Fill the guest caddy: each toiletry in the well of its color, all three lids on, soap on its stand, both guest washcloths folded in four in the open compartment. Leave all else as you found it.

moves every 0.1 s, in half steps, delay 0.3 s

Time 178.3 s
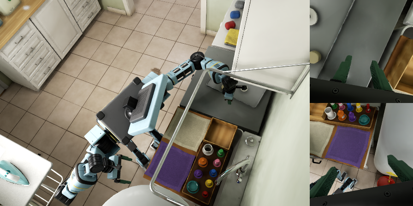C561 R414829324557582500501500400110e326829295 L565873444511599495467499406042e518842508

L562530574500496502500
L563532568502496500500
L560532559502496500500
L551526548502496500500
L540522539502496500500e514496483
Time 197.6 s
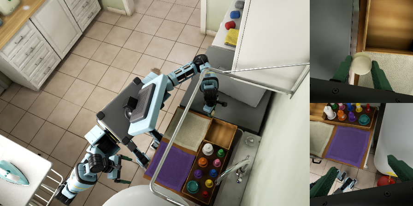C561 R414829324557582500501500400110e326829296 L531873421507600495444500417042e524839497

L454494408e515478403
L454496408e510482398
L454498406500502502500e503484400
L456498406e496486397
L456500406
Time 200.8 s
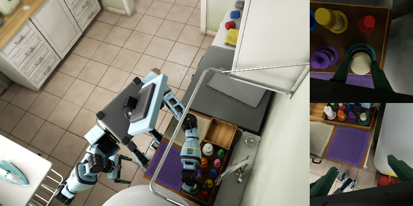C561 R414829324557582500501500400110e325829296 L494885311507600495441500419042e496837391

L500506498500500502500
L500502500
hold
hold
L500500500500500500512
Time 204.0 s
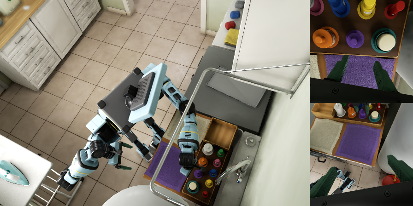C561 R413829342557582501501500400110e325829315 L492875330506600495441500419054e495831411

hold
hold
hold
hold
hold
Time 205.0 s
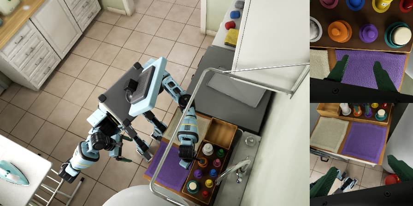C561 R413829352557582501501500400110e325829324 L492875341506600495441500419054e495831420

R520518504506518503496 L503500530502512500500
R524522505507522505500 L504500539502516500500
R528526505507526505496 L505500545502520500500
R532530506509530505500 L506500549502520502500
R531532508509530505497 L506500553502522502503
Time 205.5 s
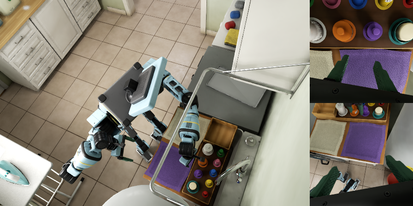C561 R415831353556583498494502400103e328828323 L493875345506600495437500422054e500831424

R531532508509530505500 L508500553502522500500
R531532508511532505496 L506500553502522500500
R531532508511532505500e547482493 L506500553502522500500e537496544
R531532508509532507496e547480493 L506500553502522500500
R531532508509530507500e549484494 L508500553502522500500
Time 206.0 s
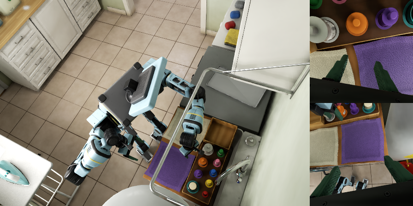C561 R424840355550586490465510407096e339825320 L494875359505600495422500437057e512832435

R531532508509530505496e549488496 L508500553502524500500
R531532508509532505500 L506500553502524500500
R529532509509532505496 L506500553502522500500
R529532509511530505500 L506500553502522502500
R529532509511530505497 L506502551504522502500
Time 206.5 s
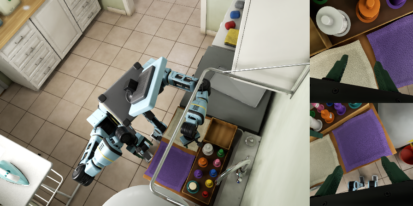C561 R432849357540590485438515423084e352820318 L496875374504600495410501456057e521833448

R529530511509532505500 L504502549504522500500
R529528511509532505496 L505502547502522500500
R529528513509532505500 L505504547502522500500
R527528513509530507496e547494507 L505504545502522500503
R527526513511530507500e542494507 L505504541502522500500
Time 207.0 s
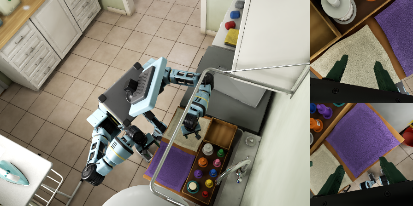C561 R440858359531594483417517447077e367819318 L498876388502600496403501476057e527834460

R526526515511530505497 L505506541502522500500
R530530518509530505500 L503508543502522500500
R534534520509532505500 L505508545502522500500
R545538529509532505500 L506512551502522500500e508504549
R554546536511530505500 L506516557502522500500
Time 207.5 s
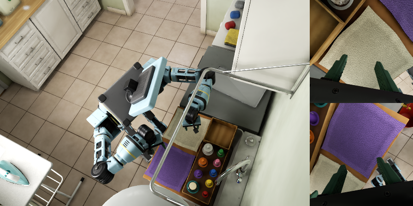C561 R447864363521597484405516472066e380818320 L499876399501600497400501495060e530836470

R558548543511530505500 L504520557502524500500
R553546544509530505496 L502524551502522500500
R553540546509532505500 L501526542502522500500
R551538548509532505500 L502526538502522500500
R547536548509528505500e556516535 L502526536502522500500
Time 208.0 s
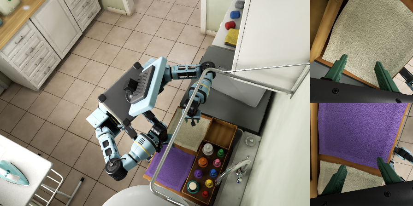C561 R460876371510599489401511506066e398822325 L500881415501600498402501519060e532839484

R543534543509526505500e548512534 L500526532502520500500
R536528536507524505500e541518529 L499522526500516500500
R531522530506518503500e534518524 L500516520500514500500
R522516523506512501500 L500512516502510500500
R514510516504510500500 L501508510502506500500
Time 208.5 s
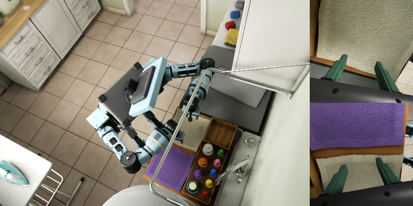C561 R474887384502600496406503535062e415827335 L500888425500600500408500538060e533843494

R507508507 L499506506
hold
hold
hold
hold
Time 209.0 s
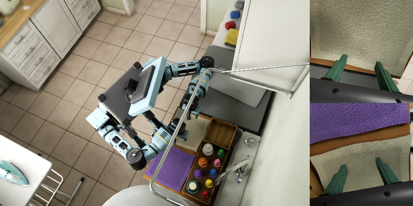C561 R479891390500600500411500546062e421830339 L500891429500600500411500546060e532844499

R500510500 L502510500
R500522500 L502522500
R500528500 L500530500
R500530500 L500530500
R500528500 L500528502
R500524500 L500522500
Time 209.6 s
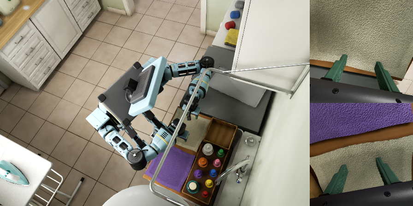C561 R479894390500600500411500546062e421832339 L500894429500600500411500546060e532845499

R500514500 L498514500
R500504500500500500497
hold
hold
hold
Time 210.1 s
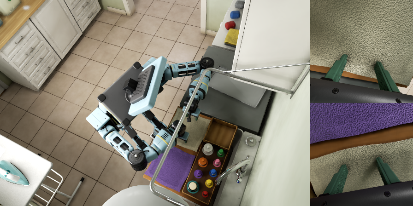C561 R479899390500600500411500546062e422835339 L500899429500600500411500546060e532848499

hold
R500506500500500500494 L500504500500500502494
hold
R498504500500500500494
L500504498500500500494
R500506498500500500494
L500504500500500500494
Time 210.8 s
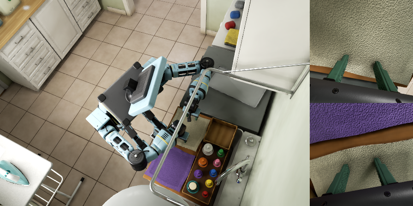C561 R479899390500600500411500546054e422835339 L500899429500600500411500546055e532848500

R500504498500500502494
L500504500500500500494
R500506498500500500494
L500504500500502500494
R500504498500500500494
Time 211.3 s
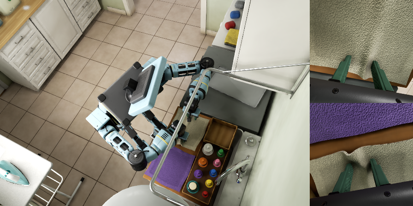C561 R479899390500600500411500546038e422835339 L500899429500600500411500546044e532848499

L500504500500500500494
R500506500500500502494
L500504500500500500494
R500504500500500500494
L500504500500500500494
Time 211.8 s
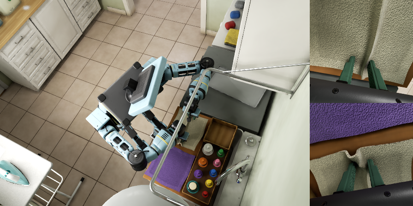C561 R479899390500600500411500546027e421835339 L500899429500600500411500546028e532848499

R500506498500500500494
L502504498500500500494
R500504498500500500496
L504504498500500500496
R502506498500500500497
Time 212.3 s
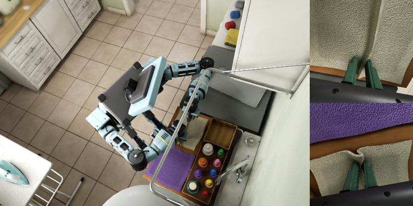C561 R479899390500600500411500546012e422835339 L500899429500600500411500546018e532848500

L504506498500500500497
hold
hold
hold
L504506498500500500497
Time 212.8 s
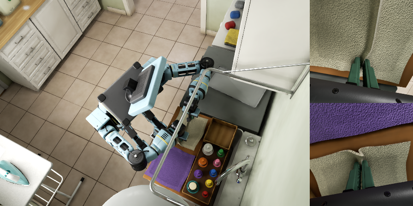C561 R479899390500600500411500546005e422835339 L500899429500600500411500546008e532848500

L504506498500500500504
L504506498502498500504
hold
L504506500500500498500
hold
hold
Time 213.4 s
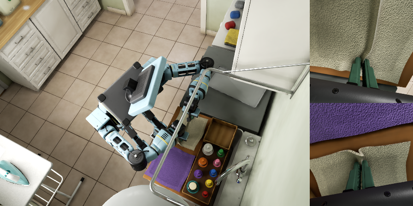C561 R479899390500600500411500546005e422835339 L500899429499600499411500546006e532848499

R502494498 L506496499
R502482498 L504484500
R500466498 L504468500502500500504
R498454500 L500458500
R494450501 L496450502500500500500
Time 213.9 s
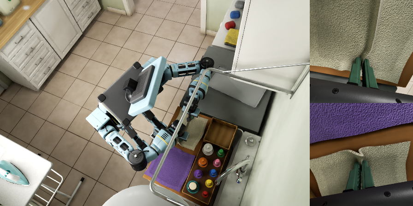C561 R479898390500600500411500546005e421835339 L500898429500600499411500546005e532848499

R489450505 L489450505e500472496
R485448508e492466501 L483448510e500466498
R479446512e490460503 L479446512
R474446513 L474446513
R472452515 L472452515
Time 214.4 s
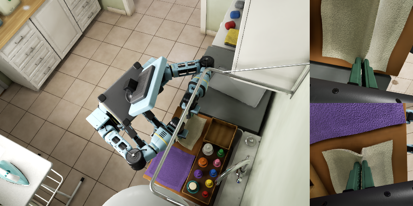C561 R478887390501600500411500546004e420829338 L499887429500600500411500546005e532843499

R474452513 L472454513
R474458513 L474458513
R481466510 L481466510
R487478507 L487476507
R494490503 L494490503
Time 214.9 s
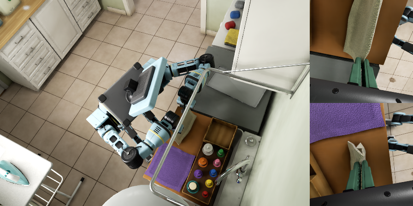C561 R471873394500600500411500546004e417820338 L492873433500600500411500546005e532835497

hold
hold
hold
hold
hold
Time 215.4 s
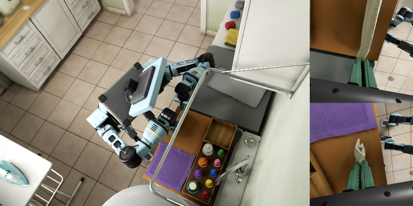C561 R468868395500600500411500546004e415817339 L489867435500600500411500546005e531832496

hold
hold
hold
hold
hold
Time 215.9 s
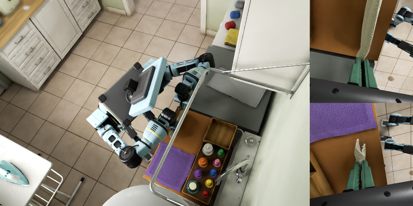C561 R468868395500600500411500546004e415817338 L489868435500600500411500546005e531832496

R500498500
hold
hold
hold
hold
